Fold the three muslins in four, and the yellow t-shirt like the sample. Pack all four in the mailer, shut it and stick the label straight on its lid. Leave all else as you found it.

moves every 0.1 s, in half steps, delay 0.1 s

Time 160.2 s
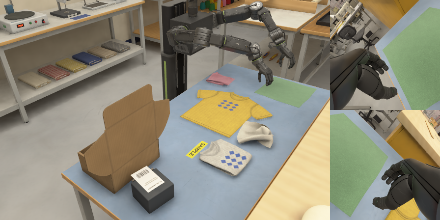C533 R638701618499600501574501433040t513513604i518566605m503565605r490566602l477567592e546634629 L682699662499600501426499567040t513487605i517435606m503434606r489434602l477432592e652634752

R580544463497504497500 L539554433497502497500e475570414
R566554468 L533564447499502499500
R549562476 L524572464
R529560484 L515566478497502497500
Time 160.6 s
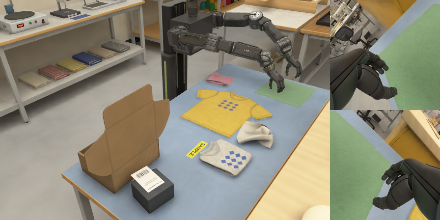C533 R652710612499600500573501432040t513513604i518566605m503565605r490566602l477567592e560645636 L689710650499600501427499568040t513487605i517435606m503434606r489434602l477432592e648646737

R516550491 L509552489
R506530497 L503530497
R500514500499502499500
hold
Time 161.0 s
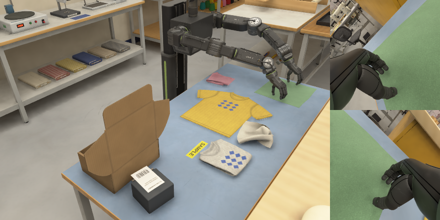C533 R655718610500600500573500432040t513513604i518566605m503565605r490566602l477567592e566654640 L691718648500600500428500569040t513487605i517435606m503434606r489434602l477432592e645655732

L497500503500500500500
hold
hold
hold
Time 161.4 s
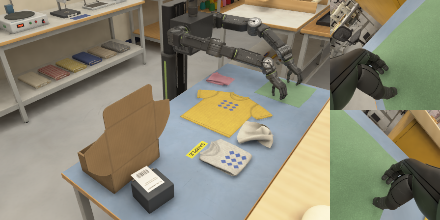C533 R656718610500600500572499431040t513513604i518566605m503565605r490566602l477567592e566654640 L691719648500600500428500569040t513487605i517435606m503434606r489434602l477432592e645655732

R497500503 L497502503
R497504503 L497506503
R497508503 L497508503
R497510503 L497508503
R496510501 L497510503
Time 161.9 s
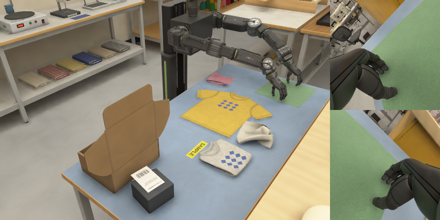C533 R656720610500600500572499431040t513513604i518566605m503565605r490566602l477567592e566655640 L691720648500600500428500569039t513487605i517435606m503435605r489434602l477432592e645656731

R496510501 L497512503
R499512501
hold
Lt500501500
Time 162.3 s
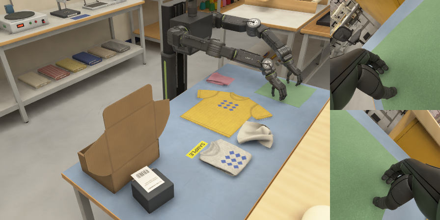C533 R655720610501600499572499431039t513514604i518566605m503565605r490566602l477567592e567656641 L691720648501600499427501569039t512486604i517435606m503434605r489434602l477432592e644657731

Lm501501500
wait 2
Rt500505500i500495500m500495500r500495500l500494500 Lt500496500i500505500m500505500r500505500l500503500
hold
R497510500r500495500l500494500 Li500505500m500505500r500505500l500503500
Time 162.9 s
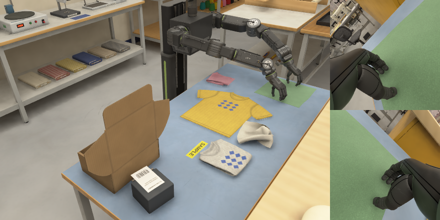C533 R655720610501600500572499431038t512514604i518565605m503564605r490565602l477566592e567656641 L691720648501600499427501569038t512486604i517435606m504436605r489435602l477433592e644657731

Ri500496500m500496500r500494500l500495500 Lt500495500i500506500m500505500r500506500l500503500
R499510499500500500500t501505500i500496500m500496500r500494500l500495500 Li500506500m500505500r500505500l500503500
Rt500501500i500496500m500496500r500494500l500495500 Li500506500m500505500r500506500l500503500
Rt501500500i500496500m500496500r500494500l500495500 Lt500495500i500506500m500505500r500506500l500503500
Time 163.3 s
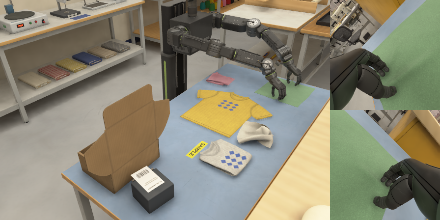C533 R655720610500600500572500431031t512515604i518559605m503558605r490557602l477558592e567656641 L691720648501600499427501569030t512484604i517440606m504442605r489443602l477437592e644657731

Ri500496500m500496500r500494500l500495500 Li500506500m500505500r500506500l500504500
R499510499i500496500m500496500r500494500l500495500 Lt500495500i500507500m500505500r500506500l500504500
Rt500501500i500496500m500496500r500494500l500495500 Lt500495500i500507499m500505500r500506500l500504500
Ri500496500m500496500r500494499l500495500 L497512503t500495500i500502499m500505500r500506500l500505500
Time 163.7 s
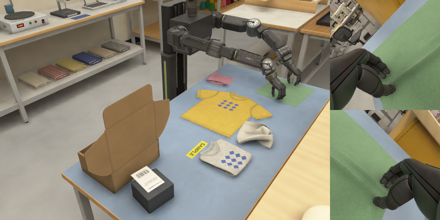C533 R655720610501600500572500431027t512514604i518555605m503554605r490550603l476552592e567656641 L691720648501600499427501569021t512480605i517445606m504448605r489450603l477442592e644657731

Ri500496500m500496500r500494499l500495500 Lt500494500m500505500r500506500l500506500
Ri500496500m500496500r500494500l501495500 Lm500505500r500506499l500506500
Ri500496500m500496500r500495500l501495500 L499510501t500499500m500505500r500506499l500506500
Ri500496500m500496500r500495500l500495500 Lm500505500l500506500
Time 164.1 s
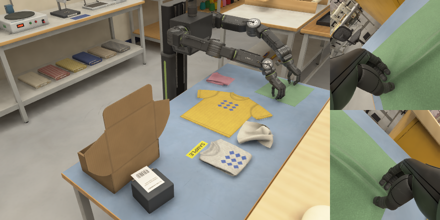C533 R655720610501600500572499431022t512514604i518550605m503548605r489543602l476546592e567656641 L691720648500600500427501569013t512476605i517447605m504454606r489457602l477448592e644657731

Ri500496500m500496500l500496500 Lm500505500l500506499
Ri500496500m500496500 Lt501498500m500502500r500498500
Ri500496500m500496500 Lt501491498i500503499m500500499r500496500
R497508500i500496500m500496500 L499512501t502486496i500506498m500502498r500497500
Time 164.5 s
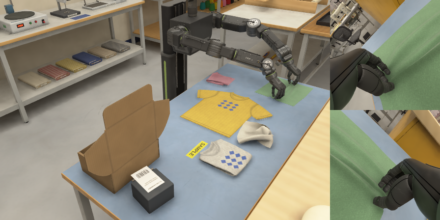C533 R655720610501600500572500431017t512514604i518545605m503543605r489538602l477540592e567656641 L691720648500600500427501569010t512476605i517447605m504460605r489461602l476456591e644657731

Ri500496499m500496500 Lt502483495i500507498m500503498
Ri500496499
Rt501509500i499500500m500501500 Lt500489496
Rt501515498i499498499m500500499 Lr500501500l500501500
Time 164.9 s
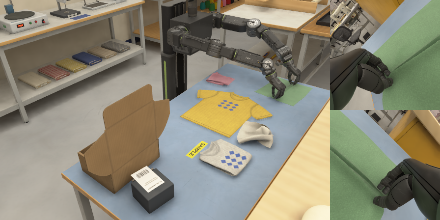C533 R655720610500600500572500431012t512515604i518540604m503539605r489538602l477540592e567656641 L691720648500600500427501569000t514468603i517452604m504460604r489458602l476456591e644657731

Rt502521496i499494498m501497499 Li500504499m500503499
Rt501518496i500494498
R500508500
Rt500513497i500493497m500496499
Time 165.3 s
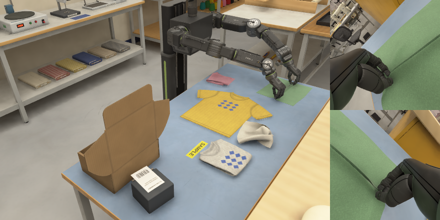C533 R655720610500600500572500431000t514525603i517539604m504538604r489538602l477540592e567656641 L691720648501600500427501569000t514467603i518452604m503460604r489459602l476457591e644657731

Rt500514496 Lt500490497
R497504500i498492496 L500504503
R497498500t500515496 L500496503
R497488500 L499486501m501504499r500501500l501501500
R497476500 L497474503t500490496
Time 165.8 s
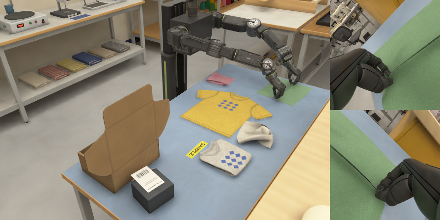C533 R656720610500600500572500431000t514526604i517538604m504537605r489538602l477540592e567656641 L691720648500600500427501569000t515467603i518452604m503460604r489459602l476457591e644657731

R496462501500498500500 L496462504i499505499
R497456503 L494454505500498500500t499489496m500505498
R497452503 L493452507
R497454500 L494452505r500501500l500501500
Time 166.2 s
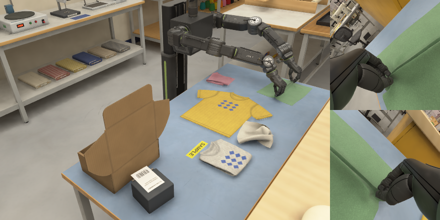C533 R656716610500600500573500432000t514527604i516539604m504537605r489538602l477540592e565653640 L691716648500600500427500569000t515467603i517452604m504459605r489460602l477458591e646653733

R496454501 L494454508i500505498m500506497
R494454505500498500500 L491454508500498500500
R491454508 L488454511i500506498
R487456509500496500500 L485454514500498500500t500488496e504468513
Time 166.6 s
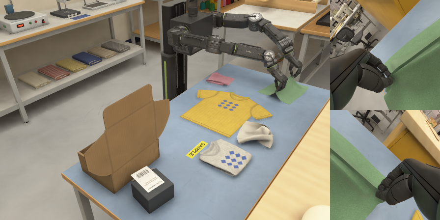C533 R656707610500600500573500432000t514527604i516539604m504537605r489538602l477540592e564649639 L690707649500600500427500568000t515467603i517452604m503460605r489461602l477459591e647648735

R484458512 L481458518500498500500e505466517
R483460514e485470492 L480460519500496500500r500501500l500501500e504466519
R481462515500498500500e485472492 L478462521
R483464514e486474494 L480464519
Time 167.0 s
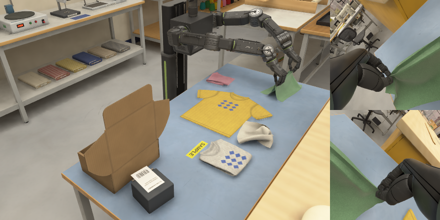C533 R653699612500600500574500433000t514527604i516539604m504537605r489538602l477540592e561643637 L687699651501600500426501567000t515465603i517452605m503460605r489461602l477459591e648641739

R485470514500496500500 L481472518501498501500i500507498
R485478511 L484478515
R490484507 L488484511m501506498
hold
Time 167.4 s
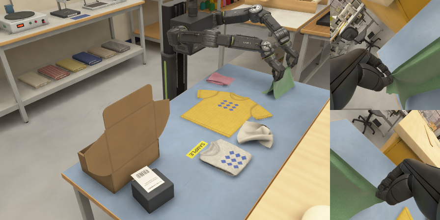C533 R651694614500600500576499435000t514527604i516539604m504537605r489538602l477540592e558638635 L684694654500600500425500566000t515465603i517452605m503461605r489462602l477460591e649636743

R497496503 L497496503t499489495
Li500508497
hold
hold
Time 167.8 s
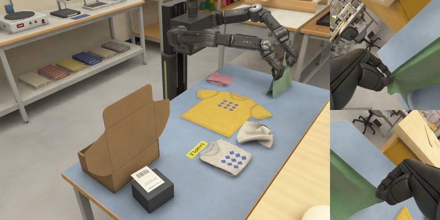C533 R651693614500600500576500435000t514527604i516539604m504537605r489538602l477540592e557638635 L684693655500600500424500566000t516465603i518452605m503462606r489462602l477460591e649636743

hold
hold
hold
hold
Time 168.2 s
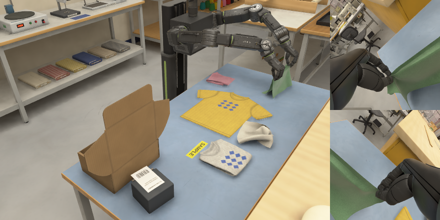C533 R651693614500600500576500435000t514527604i516539604m504537605r489538602l477540592e557638635 L684693655500600500425500566000t516465603i518452605m503462606r489462602l477460591e649636743

hold
hold
hold
hold
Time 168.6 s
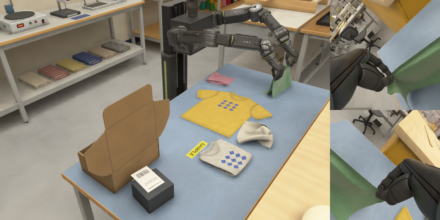C533 R651693614500600500576500435000t514527604i516539604m504537605r489538602l477540592e557638635 L684693655500600500425500566000t516465603i518452605m503462606r489462602l477460591e649636743

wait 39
R500494500 L500494500
R501490499 L503490497
R506484495 L506484495
R507482493 L507482493
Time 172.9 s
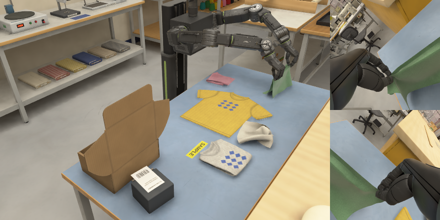C533 R651692614500600500576500435000t514527604i516539604m504537605r489538602l477540592e557638635 L684692654500600500425500566000t516465603i518452605m503462606r489462602l477460591e649636743

R512478492 L507478490
R513476491500500500500 L509476489
R512476489 L510476490
R509478492 L510478490
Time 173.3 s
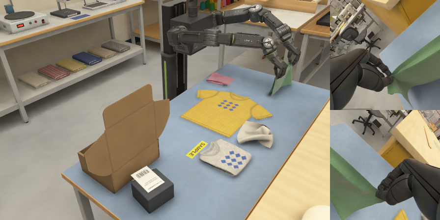C533 R653688612500600500576500435000t514527604i516539604m504537605r489538602l477540592e560638637 L686688652500600500425500566000t516465603i518452605m503462606r489462602l477460591e648636741

R507480493 L507480493
R504484496 L506484495499500499500
R501490499
hold
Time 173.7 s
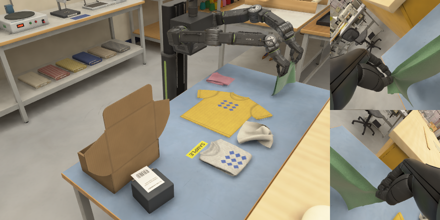C533 R655685611500600500576500435000t514527604i516539604m504537605r489538602l477540592e562638639 L688685651500600500425500566000t516465603i518452605m503462606r489462602l477460591e646636738

hold
R499498501
hold
hold
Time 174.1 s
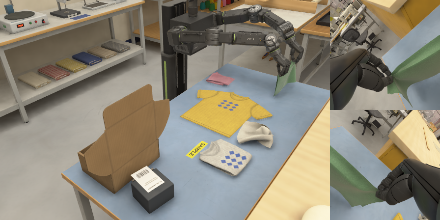C533 R655685610500600500576500435000t514527604i516539604m504537605r489538602l477540592e562638639 L688685650500600500425500566000t516465603i518452605m503462606r489462602l477460591e646636738

hold
B497500500
B487500500
B472500500
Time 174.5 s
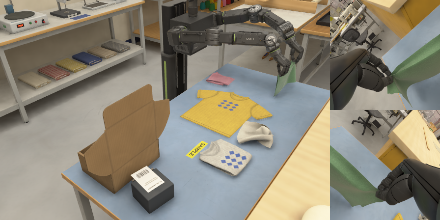C533 R655685610500600500576500435000t514527604i516539604m504537605r489538602l477540592e562638639 L688685650500600500424500566000t516465603i518452605m503462606r489462602l477460591e646636739

B458500501
B449499501
R493496507500500500500 B448499501
R497502500 B454500501
